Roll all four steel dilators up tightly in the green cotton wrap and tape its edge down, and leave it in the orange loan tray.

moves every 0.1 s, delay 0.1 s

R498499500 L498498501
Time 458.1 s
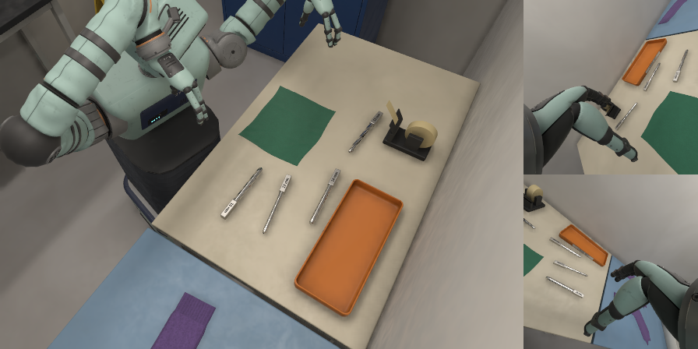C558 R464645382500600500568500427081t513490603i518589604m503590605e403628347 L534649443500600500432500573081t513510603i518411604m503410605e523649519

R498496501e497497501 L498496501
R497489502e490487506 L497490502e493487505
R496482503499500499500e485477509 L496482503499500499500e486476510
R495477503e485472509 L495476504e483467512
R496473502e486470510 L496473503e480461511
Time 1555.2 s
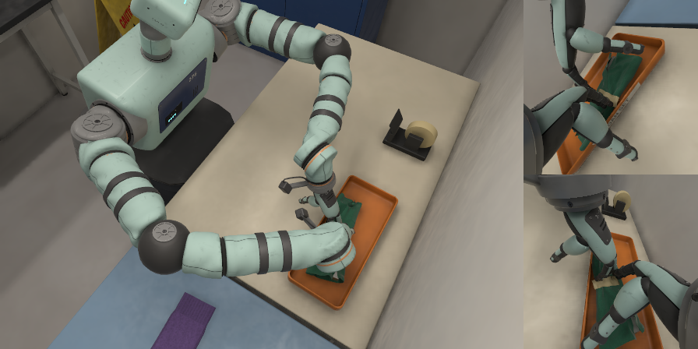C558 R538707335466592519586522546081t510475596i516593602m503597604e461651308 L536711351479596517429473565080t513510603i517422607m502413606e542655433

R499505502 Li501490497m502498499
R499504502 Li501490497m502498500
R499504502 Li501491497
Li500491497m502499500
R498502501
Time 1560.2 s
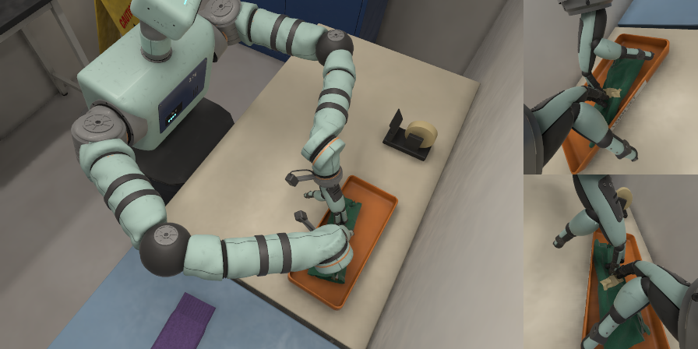C558 R538710335467592519587522545081t510475596i518595602m503598603e461653308 L539708354477596517431472567081t513510603i519406602m505413605e544654437

L511499508499502502500i499503501
L507503506499502501500i500503501
L503505504i500502501
L500506502
R498499500 L499505501
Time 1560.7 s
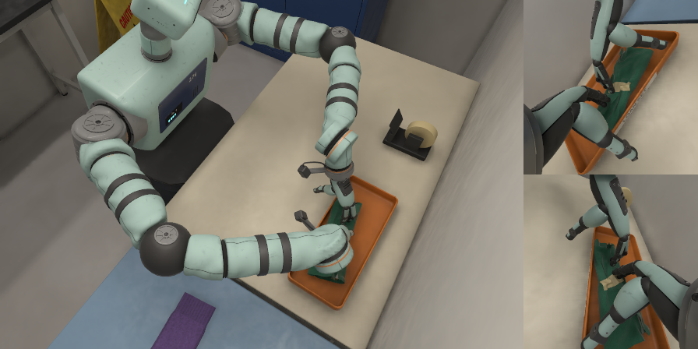C558 R538710335467592519586522545081t510475596i518594602m503598603e461653308 L544709357476596515434472570081t513510603i518410604m504411605e547657442

R498495500 L499502501
R496494501
R493496502
R493499502 Lm499500501
R496503501
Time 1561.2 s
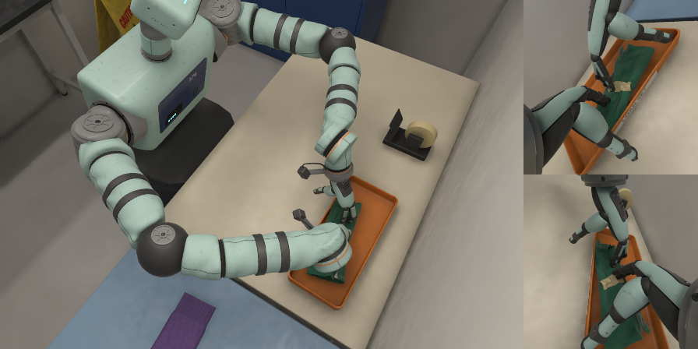C558 R536709335466592519586522546081t510475596i518594602m503597604e460652307 L544710357476596515434473570081t513510603i518410604m504410605e547658442

R498505500
R499504500
R499500501
R499495501m498500501
R497493501
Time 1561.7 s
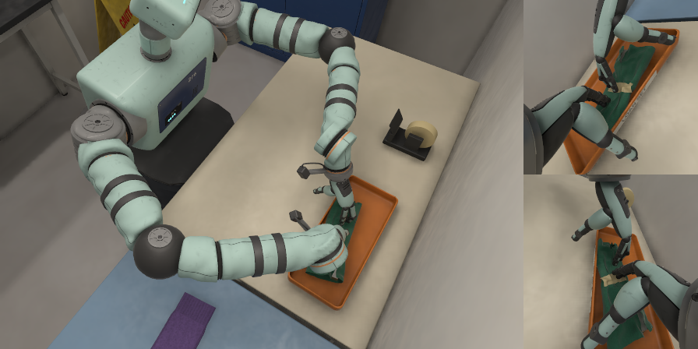C558 R536710335467592519586522546081t510475596i518594602m504597604e459653307 L544710357476596515434473570081t513510603i518410604m503410605e547658442

R494495501m500500501
R493499501m501500500
R496502501
R498503501
R499503501
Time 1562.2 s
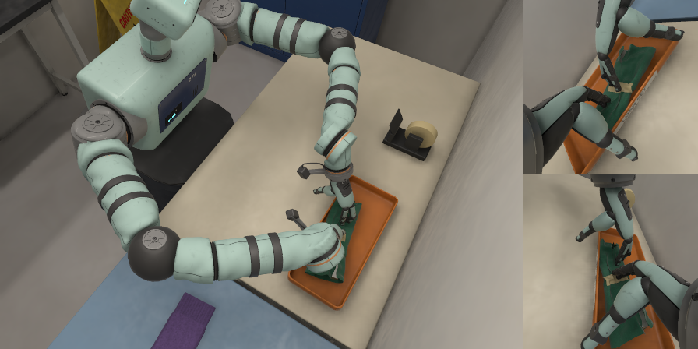C558 R534709335466592519586522545081t510475596i518594602m504597604e458652306 L544710357476596515434473570081t513510603i518410604m503410605e547658442

R499500501
R499496501
R498494501
R494495501
R493500501
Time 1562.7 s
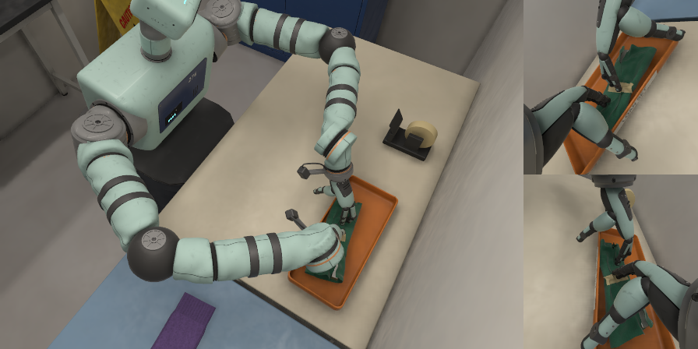C558 R533709335466592519586522545081t510475596i518594602m504597604e456651305 L544710357476596515434473570081t513510603i518410604m503411605e547658442

R496505501
R499506501
R499504501
R499501501m497500500
R500495500m495500500
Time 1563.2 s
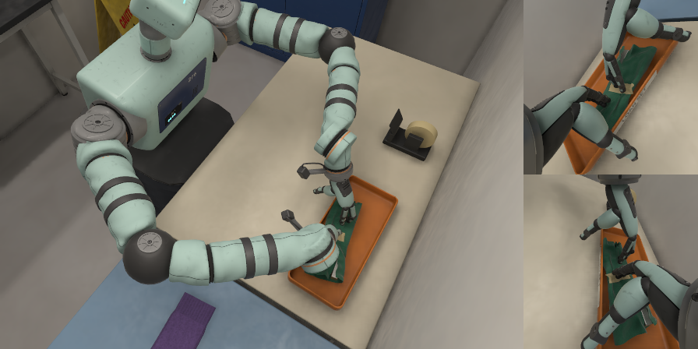C558 R532710335467592519586522545081t510475596i518594602m506597604e456652304 L544710357476596515434473570081t513510603i518410604m503410605e547658442

R498493500m494500500 Lm500501500
R494495501m497500500
R493499502m501500500
R496502502m503500500 Lm500499500
R498503501
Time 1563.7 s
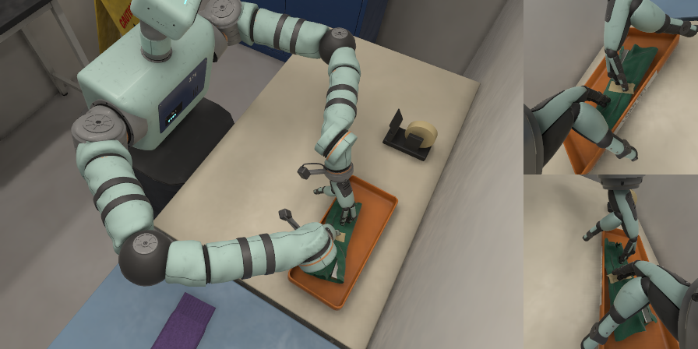C558 R530710335466592519586522545081t510475596i518594602m501597604e454651303 L544710357476596515434473570081t513510603i518410604m503411605e547658442

R499503501
hold
hold
R499497501 Lm500500501
R499493501
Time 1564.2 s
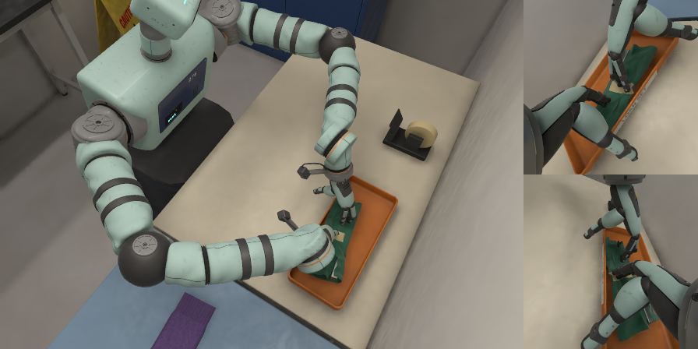C558 R530710335466592519586522545081t510475596i518594602m503597604e454652303 L544710357476596515434473570081t513510603i518410604m503410605e547658442

R499490500500501500500
R499490499500503501500
R499491499499506501500
R498493498499507501500
R498494497499507501500
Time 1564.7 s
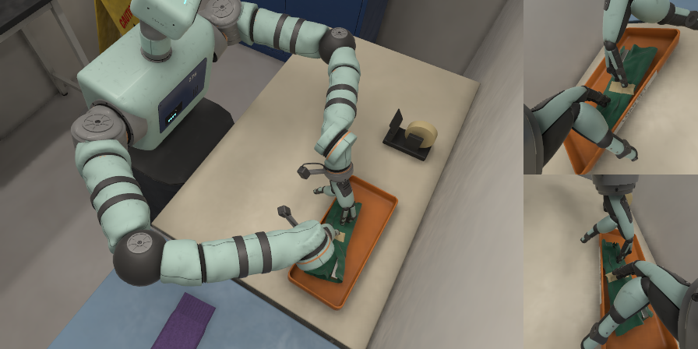C558 R529706334467592521589524539081t510475596i518594602m503597604e452649303 L544710357476596515434473570081t513510603i518410604m503410605e547658442

R498494497499507501500 Lm500499500
R498493498499507500500
R498493498499507500500e497492500
R498494498500507501500
R498495498500507501500
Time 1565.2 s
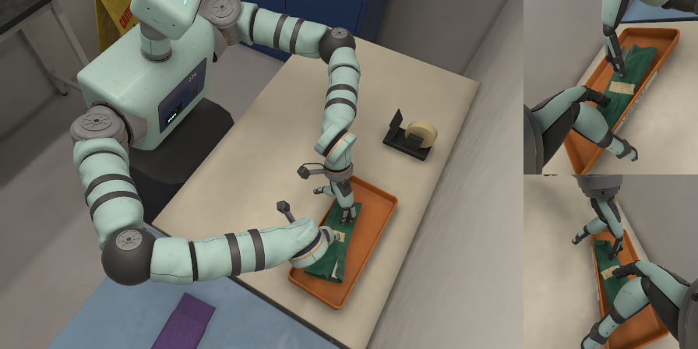C558 R529704333469592523593525527081t510475596i518594602m503597604e450645302 L544710357476596515434473570081t513510603i518410604m503410605e547658442

R498496499499505501500
R499497500
R500498500
hold
hold
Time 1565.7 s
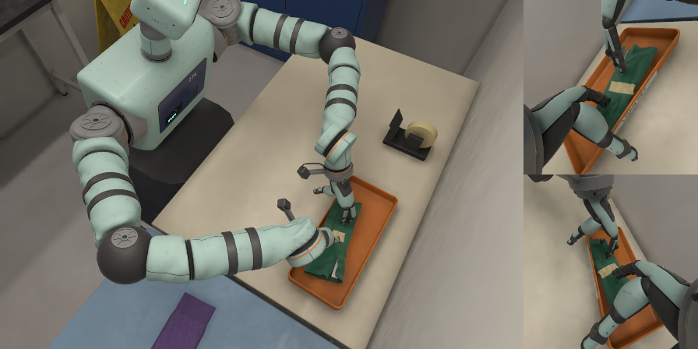C558 R528703332469592525594526521081t510475596i518594602m503597604e449643302 L544710357476596515434473570081t513510603i518410604m504410605e547658442

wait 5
Lm500500501
hold
hold
hold
R498500503500502500500
R496501504499504500500 Lm500499500
R495501504499505500500
R496501505499506499500
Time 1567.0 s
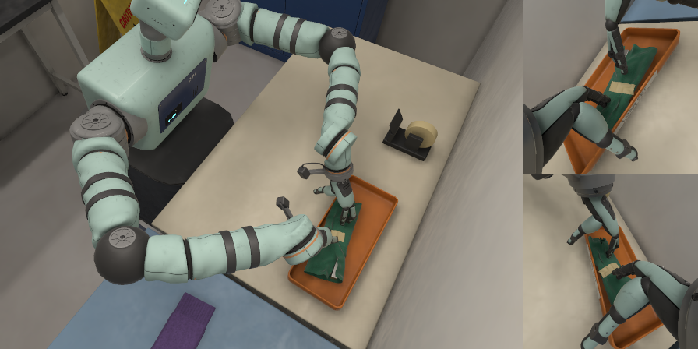C558 R527704333470592525595526518081t510475596i518594602m503597604e448643302 L544710357476596515434473570081t513510603i518410604m504410605e547658442

R496501505499506499500
R496501505500505500500
R496501504500505501500
R496501504499505500500
R496501505499505500500
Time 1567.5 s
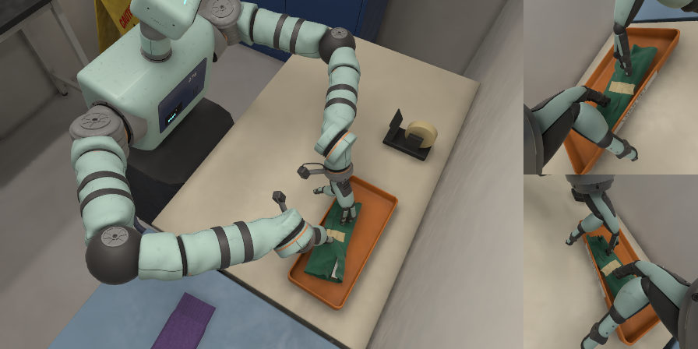C558 R525705335473592528596526507081t510475596i518594602m503597604e446641301 L544710357476596515434473570081t513510603i518410604m504410605e547658442

R495501505499505500500
R496502504499505500500
R496503504499505500500
R498504503
R499506503500502500500
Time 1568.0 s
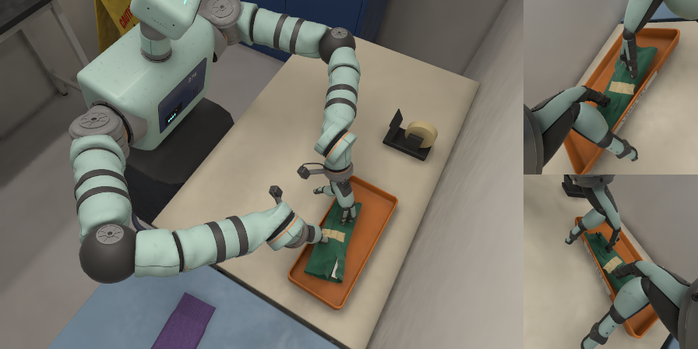C558 R523707337476593528597526498081t510475596i518594602m503597604e444639301 L544710357476596515434473570081t513510603i518410604m504410605e547658442

R499507502
R499506501
R500504501
hold
R501499500
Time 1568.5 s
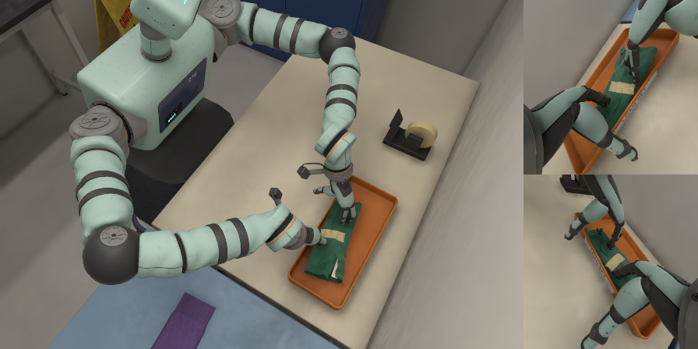C558 R524710337476593529597526496081t510475596i518594602m503597604e445640301 L544710357476596515434473570081t513510603i518410604m504410605e547658442

R502499500
R503499499
R503499499m500502500
R504499499m500503499
R504500499m499505499
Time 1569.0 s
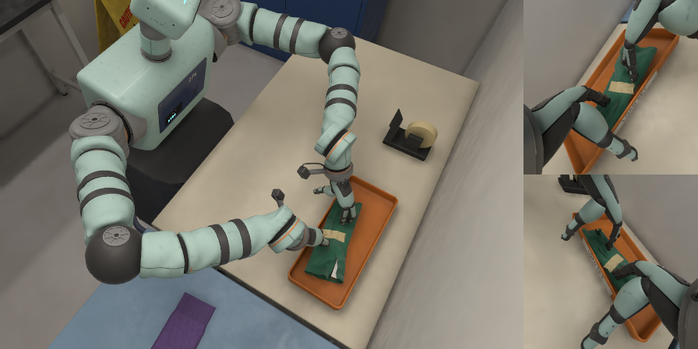C558 R525710336476593529597526497081t510475596i518594602m504594605e446641301 L544710357477596515434473570081t513510603i518410604m503409605e547658442

R504500499m499507498
R504500499m498508497
R504500498m498510496 Lm500502500
R503500499 Lm500503501
Rm498509497
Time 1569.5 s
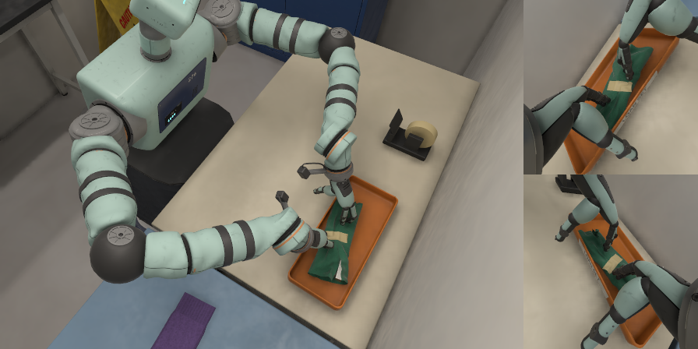C558 R527710335477593529597525496081t510475596i518594602m503596604e447642302 L545710357477596515434473570081t513510603i518410604m503407604e547658442

Rm498507498 Lm501505501
Rm499505499 Lm501505502
Rm499503500 Lm501506502
Rm500501501 Lm501507502
Rm501500501
Rm501500501 Lm502508502
hold
R499499501m501502500e504499502 Lm502508502
R499496501m500504499 Lm501508502
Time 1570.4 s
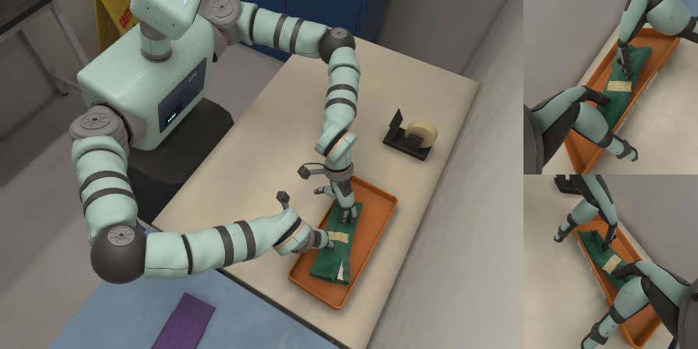C558 R528710335477593529597525496081t510475596i518594602m504595605e447641302 L545710357477596514433473570081t513510603i518410604m503408605e547658442

R500494503m499505498 Lm501508502
R501492507m499502498
R503494510500498500500m499499499
R504498513500496500500m500498500
R504501511500496500500m500498501 Lm500503500
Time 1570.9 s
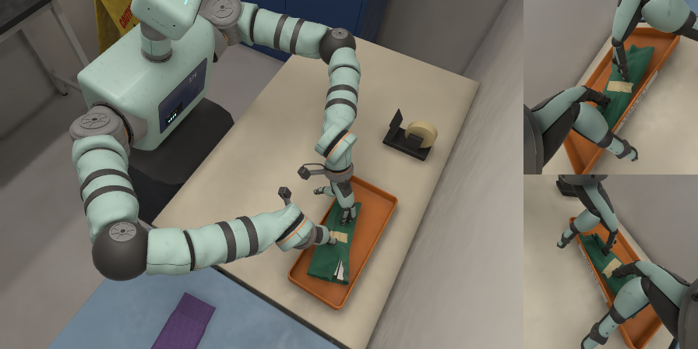C558 R529708338476593528597526498081t510475596i518594602m503598603e449640303 L545710357476596515434473570081t513510603i518410604m504412606e547658442

R502504506500497500500
R500505502
R499504501 Lm499502500
R498500501
R499496501
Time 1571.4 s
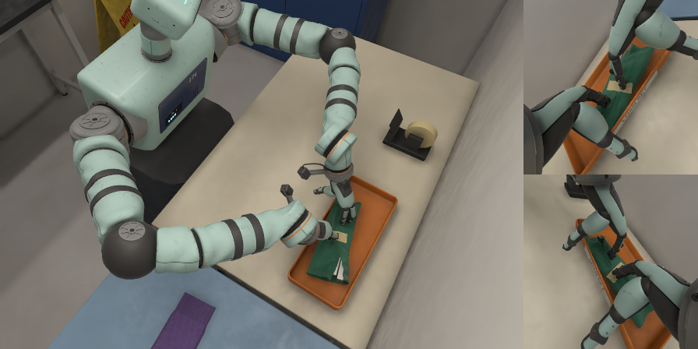C558 R530710340475593527597525502081t510475596i518594602m504596604e451641304 L544710357476596515434473570081t513510603i518410604m504412605e547658442

R498494502500501501500m499500500 Lm500502501
R495496504500502500500
R494500504 Lm500501501
R496503503
R499505501 Lm500501500
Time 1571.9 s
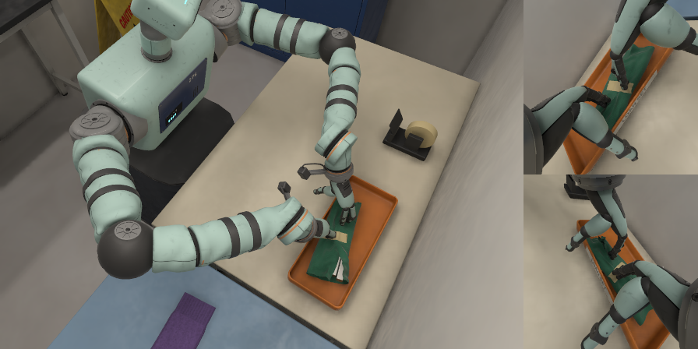C558 R528709341476593528597525500081t510475596i518594602m503597604e450640303 L544710357476596515434473570081t513510603i518410604m503412606e547658442

R500504501 Lm500501500
R499499501 Lm501500500
R499495501
R500494504
R500496509
